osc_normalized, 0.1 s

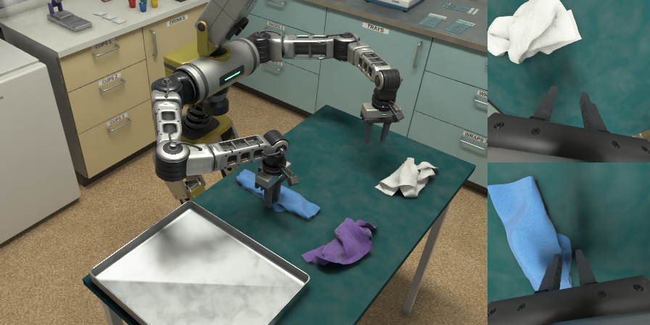R 405 -161 27, 0 0 -100, -2 -100 0, 25. L 541 199 121, 0 0 -100, -71 -70 0, 40. Base. Camera 1016 -1039 1003, -50 61 -62, 77 64 1

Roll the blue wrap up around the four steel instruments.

[0.000, 0.000, 0.000, 0.000, 0.000, 0.000, 0.61, 0.000, 0.000, 0.000, 0.000, 0.000, 0.000, 0.27, 0.000, 0.000, 0.000]
